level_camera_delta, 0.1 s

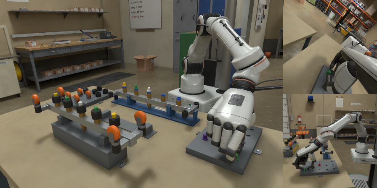R 248 373 477, -5 100 -7, -63 -8 -77, 12, tips 24 42 155, 25 90 156, 9 62 105, -14 57 93, -30 55 85. Base. Camera 402, -2 33 94, 100 5 0

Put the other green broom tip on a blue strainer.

R500505500500500500499t500500500i500499500m500500500r500500499l501500500 B500500500
